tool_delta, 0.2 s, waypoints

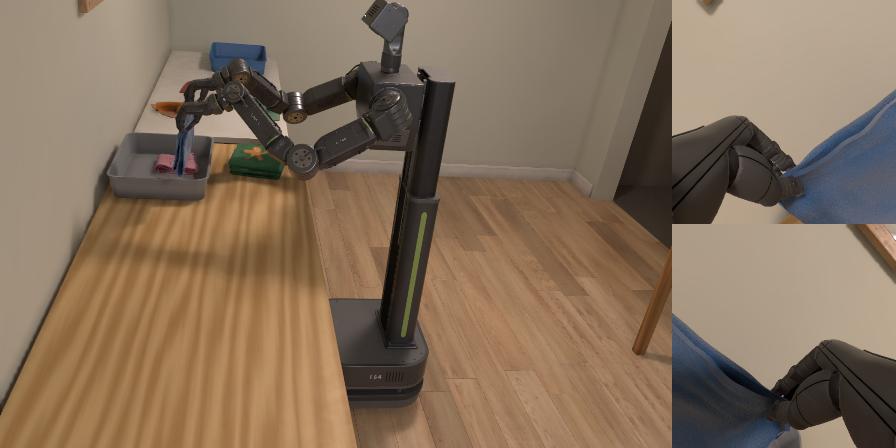R -433 677 2119, -40 91 -4, -91 -40 -10, 3, tips 12 28 106, 18 44 106, 3 44 105, -11 39 102, -23 40 92. L -408 677 1880, -41 91 -5, 91 41 10, 3, tips 14 -28 106, 18 -44 106, 1 -43 106, -10 -39 102, -23 -40 91. Base. Camera 964, 4 46 89, 100 -10 0

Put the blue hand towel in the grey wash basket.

R501500501500500500497t505538480i498480490m501490495r500500500 L499500500500500500497t503463481i497520490m503511494r500500500l500499501 B544462499
